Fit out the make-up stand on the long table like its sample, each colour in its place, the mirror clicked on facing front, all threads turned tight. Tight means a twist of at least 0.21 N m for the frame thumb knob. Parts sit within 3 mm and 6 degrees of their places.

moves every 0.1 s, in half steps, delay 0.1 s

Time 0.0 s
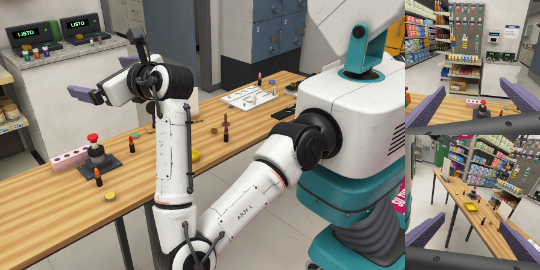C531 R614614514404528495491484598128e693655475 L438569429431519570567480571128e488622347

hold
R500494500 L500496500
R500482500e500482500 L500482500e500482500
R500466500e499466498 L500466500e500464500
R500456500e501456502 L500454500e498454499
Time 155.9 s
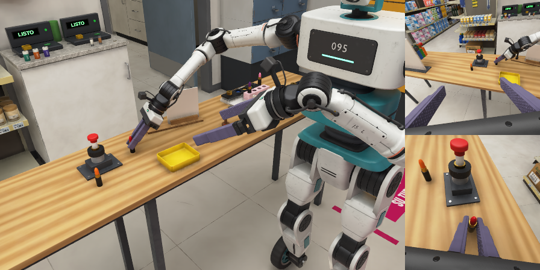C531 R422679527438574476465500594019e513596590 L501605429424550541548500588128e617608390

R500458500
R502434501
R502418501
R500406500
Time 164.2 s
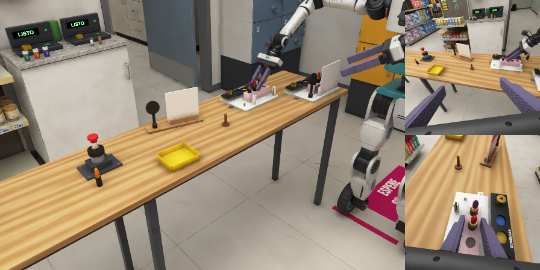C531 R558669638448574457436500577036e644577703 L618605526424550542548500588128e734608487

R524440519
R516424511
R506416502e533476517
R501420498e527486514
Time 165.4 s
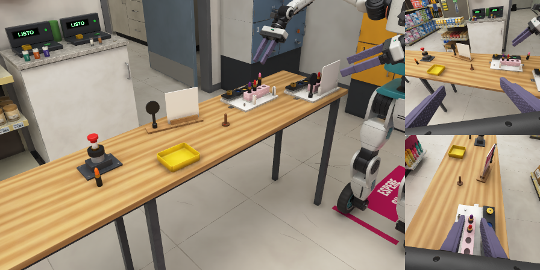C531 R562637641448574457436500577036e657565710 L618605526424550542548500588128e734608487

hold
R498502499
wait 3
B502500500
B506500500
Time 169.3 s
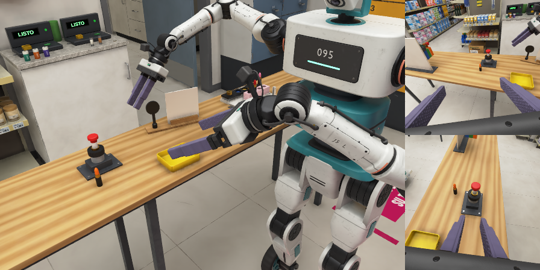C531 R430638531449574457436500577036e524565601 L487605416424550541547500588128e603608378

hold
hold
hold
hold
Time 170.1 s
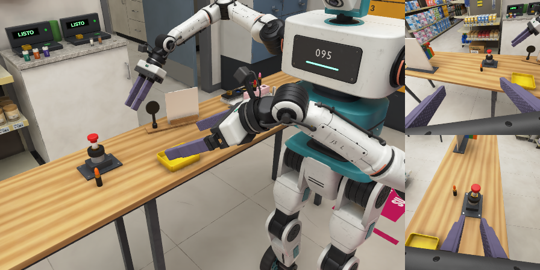C531 R428638529449574457436500577036e521566599 L486605415424550541547500588128e602608377

R478544438496504505504
R474548429496504505500
R473552424496506505503
R474554422496506507500
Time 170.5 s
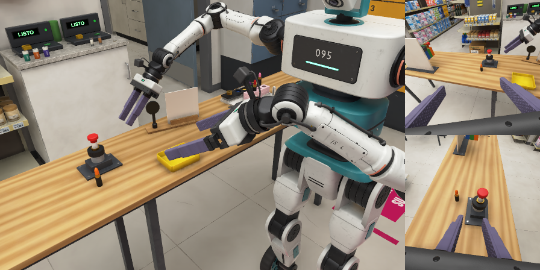C531 R424648515446572456438500578045e511574594 L486605415424550541547500588128e602608377

R473554424496506507504
R473552424496506505500
R473552424496506505503
R475548431496504505500
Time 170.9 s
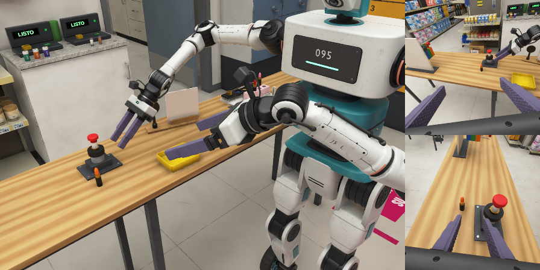C531 R418660498441568457441500581052e501589583 L486605415424550541547500588128e602608377

R477542440498504506500
R482532453498504506500
R489522466
R496512484
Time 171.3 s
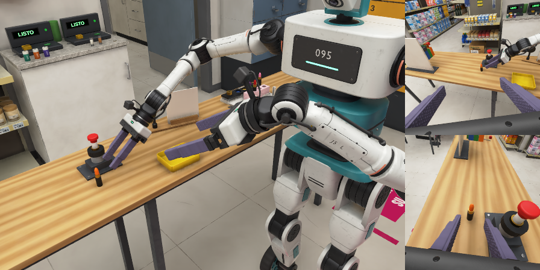C531 R413669485438565457443500582055e496602572 L486605415424550541547500588128e602608377

R499502496
hold
hold
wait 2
R501500502
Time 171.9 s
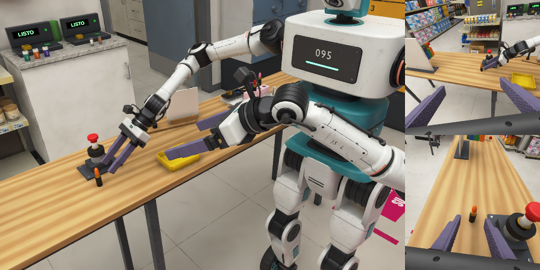C531 R412671482437565457444500583055e495603570 L486605415424550541547500588128e602608377

hold
hold
hold
R488508492
R475518485e489510472
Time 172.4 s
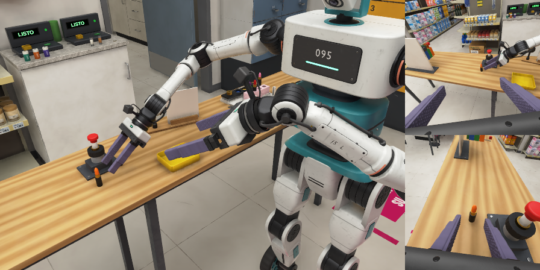C531 R412671482437565457444500583055e495603570 L486605415424550541547500588128e602608377

R470524479e487514463
R468524479e488518461
R472524480e490518462
R475518485e492512469
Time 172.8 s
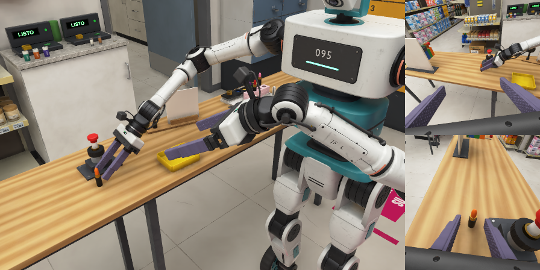C531 R406676478437565457444500583055e493606562 L486605415424550541547500588128e602608377

R488510492
R497502497
R500500500
hold
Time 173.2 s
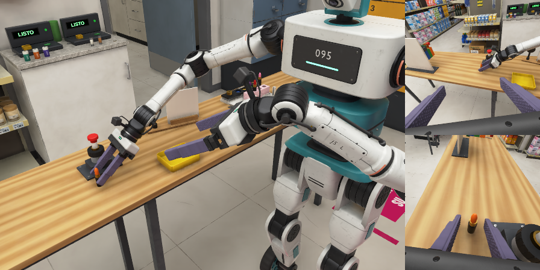C531 R403678476437565457444500583055e492608558 L486605415424550541547500588128e602608377

R499500502500500500460
R499500502500500500460
R500500500500500500460
hold
hold
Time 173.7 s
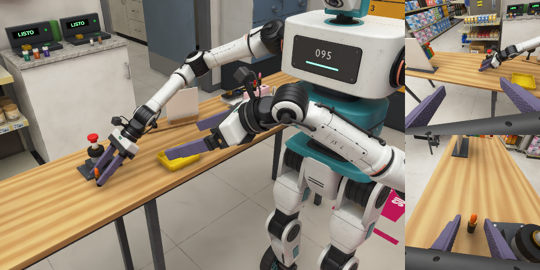C531 R403678476437565457444500583055e492608558 L486605415424550541547500588128e602608377

R500500500500500500476
hold
hold
R500498500500500500495
R500484500
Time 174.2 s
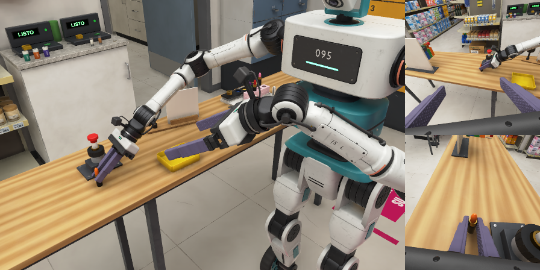C531 R403678476437565457444500583019e492608558 L486605415424550541547500588128e602608377

R500466500
R500448500
R500436500
R500434500
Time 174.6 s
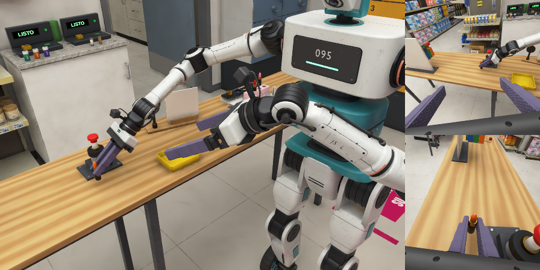C531 R403669476436564457444500583019e491605560 L486605415424550541547500588128e602608377

R500438500
R500450500
R500464500
R500484500
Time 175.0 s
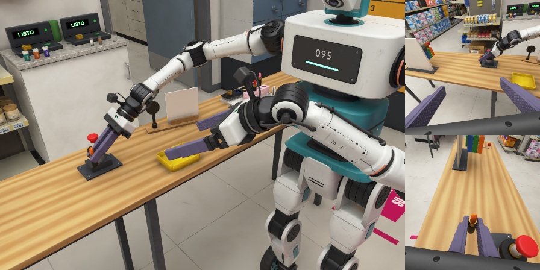C531 R403658476437565457444500583019e491600563 L486605415424550541547500588128e602608377

hold
R498500499499502502500
R500500500
hold
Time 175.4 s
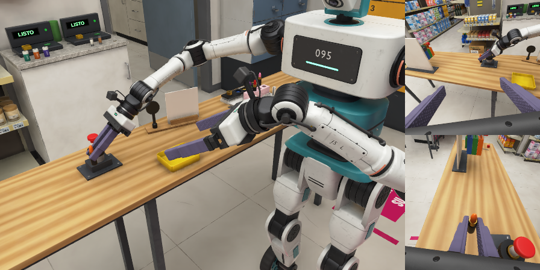C531 R403656476436564458445500583019e491599564 L486605415424550541547500588128e602608377

hold
B497500500
B491500500
B485500500
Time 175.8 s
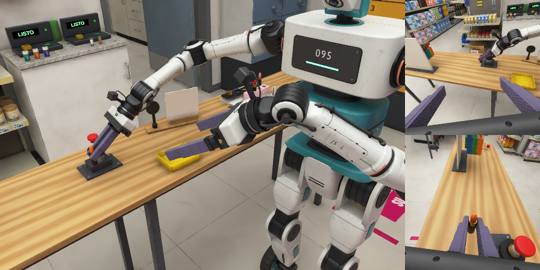C531 R403656476436564458445500583019e491600564 L486605415424550541547500588128e602608377

B480500500
B475500500
B470500500
B464500500
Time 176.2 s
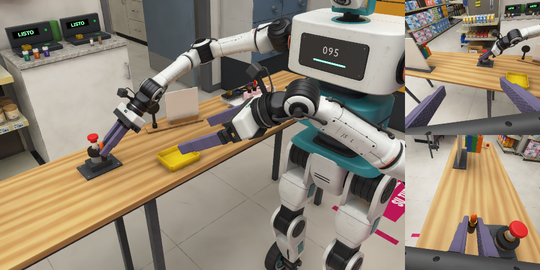C531 R411656483436564458445500583019e498600570 L494605422424550541547500588128e609608383

B459500500
B455500500
B451500500
B447500499
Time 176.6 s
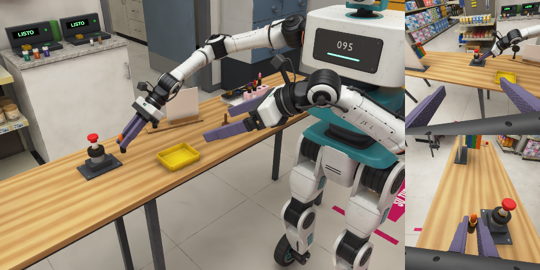C531 R426656495436564458445500583019e512600581 L508605434424550541547500588128e622608394

B443500499
B439500500
B436500500
B434500500
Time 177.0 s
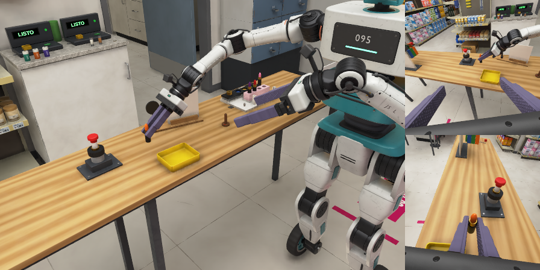C531 R446656512436564458445500583019e531600597 L528605451424550541548500588128e642608411

B433500500
B431500500
B429500500
B428500500
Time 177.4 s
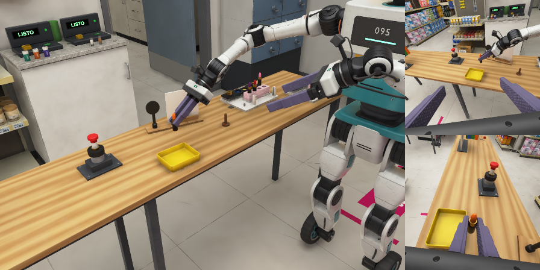C531 R469656532436564458445500583019e555600617 L552605471424550541548500588128e665608430

B428500499
B429500499
B430500500
B431500500
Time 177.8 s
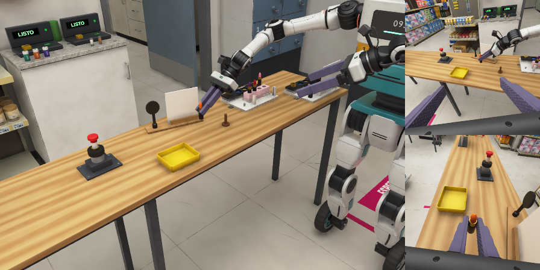C531 R494656553436564458445500583019e580600638 L577605492424550541548500588128e690608450

B432500500
B434500500
B436500500
B439500500
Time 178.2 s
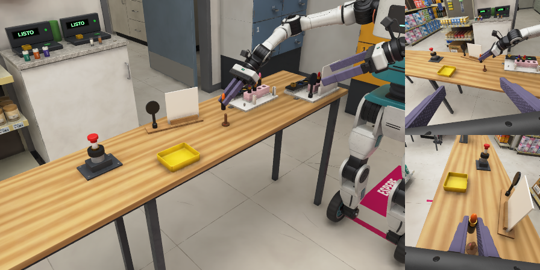C531 R518656572436564458445500583019e603600657 L600605511424550541548500588128e713608470

B443500500
B446500499
B450500499
B454500500
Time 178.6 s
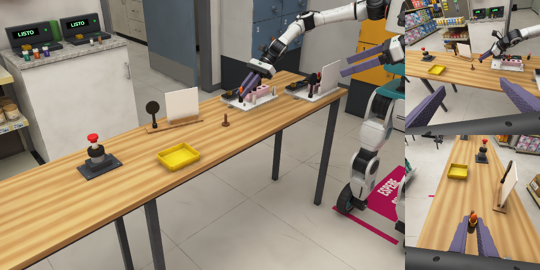C531 R535656586436564458445500584019e623600674 L618605525424550541548500588128e733608487

B459500500
B464500500
B469500500
B475500500
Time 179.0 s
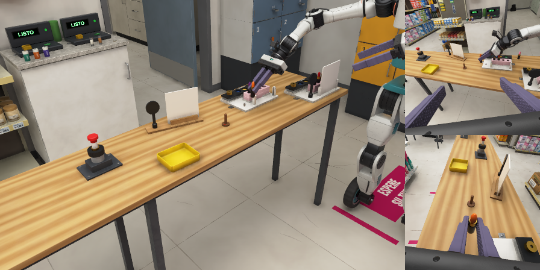C531 R551656600436564458445500584019e638600686 L633605538424550541548500588128e748608499

B480500500
B485500500
B491500500
hold
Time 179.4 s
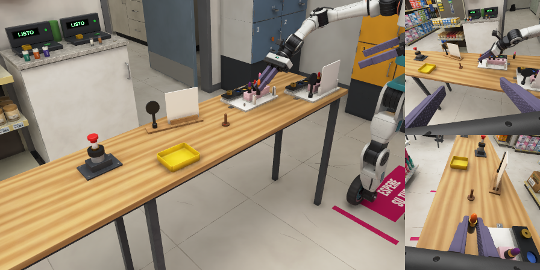C531 R557656605436564458445500584019e645600692 L639605543424550541548500588128e755608505

hold
hold
hold
hold
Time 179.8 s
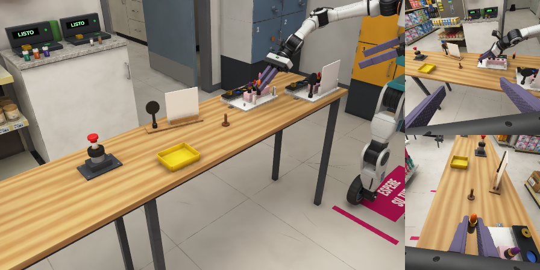C531 R557656605436564458445500584019e646600692 L640605544424550541548500588128e756608505

R500480500
R501460504
R506450524500498500500
R509454550500496500500
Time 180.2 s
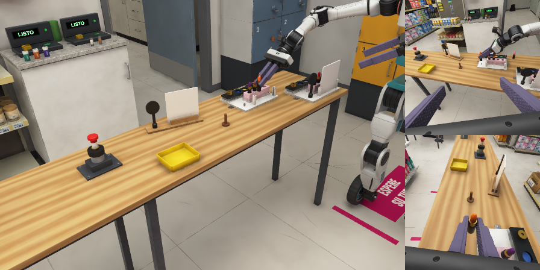C531 R558650606436564458445500583019e646598693 L640605544424550541548500588128e756608505

R513470574501494498500
R517490590501492498500
R517500596500492500500
R517504596500492500500
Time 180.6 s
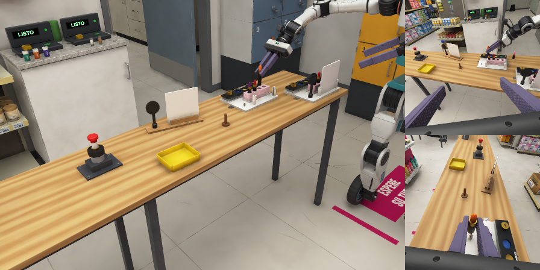C531 R560645621438564456442499581019e652590706 L640605544424550542548500588128e756608505

R516516592501492498500
R514532578501492498500
R507554550
R503568519
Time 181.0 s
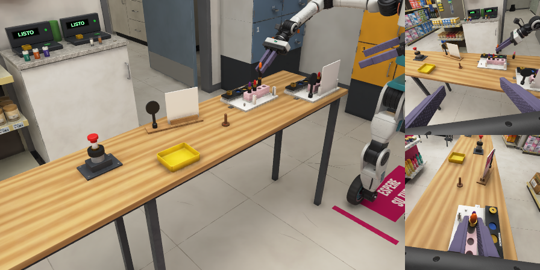C531 R564650642441564452437500577019e660582717 L640605544424550542548500588128e756608505

R501562504
R499544502
R502522501
hold
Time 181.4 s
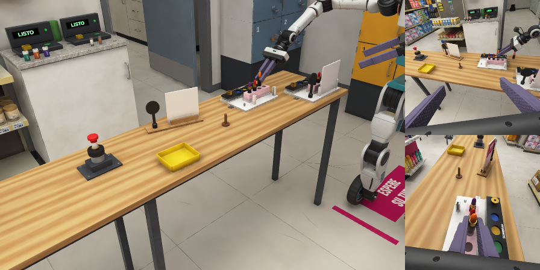C531 R564662643441565452437500577019e659585716 L640605544424550541548500588128e756608505

hold
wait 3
R499500498
hold
hold
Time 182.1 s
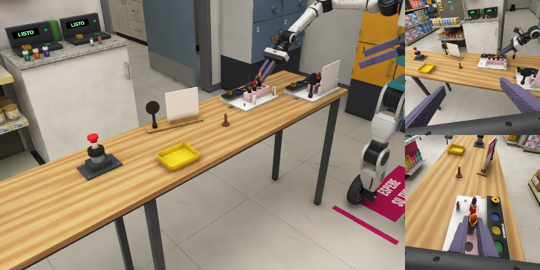C531 R564662643441565452437500577019e659585715 L640605544424550541548500588128e756608505

hold
R500508500
R500518500
R502522501
R501520502
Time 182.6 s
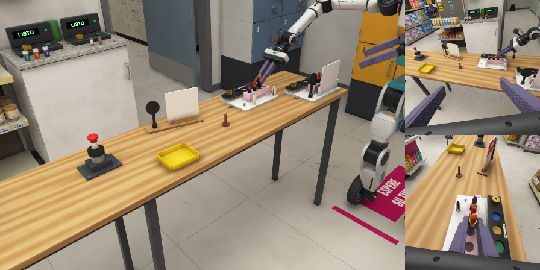C531 R564664643441565452437500577019e658586715 L640605544424550541548500588128e756608505

R499522502
R498526499
R500516500
hold
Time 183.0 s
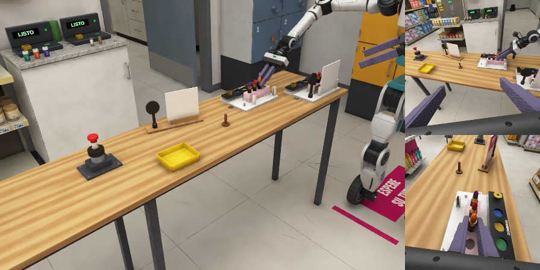C531 R564669643441565452437500577019e658588714 L640605544424550541548500588128e756608505

hold
hold
R500500500500500500517
hold
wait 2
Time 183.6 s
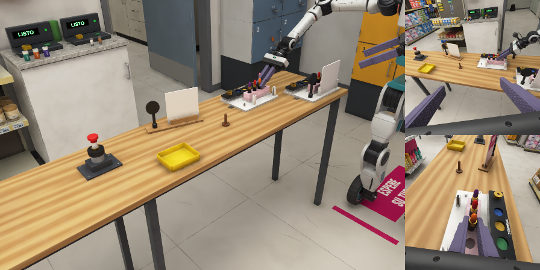C531 R564669643441565452437500577019e658588714 L640605544424550541548500588128e756608505

hold
hold
R505492504
R515478512
